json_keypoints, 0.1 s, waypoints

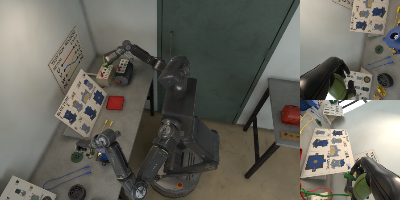R 591 -304 1072, 58 -1 -81, 46 83 31, 1, tips 18 36 106, 18 59 108, 7 44 63, -10 42 56, -22 42 51. L 442 417 1171, 28 50 -82, -87 49 0, 8, tips 17 -30 106, 18 -64 108, 6 -43 75, -10 -40 66, -21 -39 60. Base. Camera -5 792 2220, 15 -59 -80, -98 -21 -3
{"right": {"points": [520.8, -302.2, 1169.8, 586.2, -312.5, 1069.2, 595.6, -295.4, 1075.6], "thumb": [18.3, 35.9, 105.9], "index": [18.4, 58.6, 107.5], "middle": [6.6, 44.3, 63.2], "ring": [-10.3, 42.3, 56.3], "little": [-22.0, 42.0, 51.3]}, "left": {"points": [408.4, 356.9, 1269.3, 430.2, 423.8, 1171.1, 454.7, 410.1, 1171.2], "thumb": [17.1, -30.4, 106.2], "index": [17.6, -63.8, 108.1], "middle": [6.1, -43.3, 74.6], "ring": [-9.9, -40.1, 66.1], "little": [-21.1, -38.8, 59.8]}, "base": [0.0, 0.0, 0.000]}

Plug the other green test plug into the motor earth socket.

{"right": {"points": [516.9, -366.4, 1174.7, 594.6, -402.4, 1090.1, 604.7, -385.8, 1094.7], "thumb": [20.2, 54.0, 94.3], "index": [22.5, 40.9, 95.9], "middle": [6.6, 44.3, 63.4], "ring": [-9.6, 41.3, 57.3], "little": [-21.3, 41.2, 51.9]}, "left": {"points": [407.5, 357.2, 1269.3, 429.8, 424.1, 1171.2, 454.2, 410.1, 1171.3], "thumb": [17.0, -30.6, 106.2], "index": [17.5, -63.6, 108.0], "middle": [6.0, -43.4, 74.6], "ring": [-10.0, -40.1, 65.0], "little": [-21.7, -39.0, 59.3]}, "base": [0.3, 0.4, 0.001]}
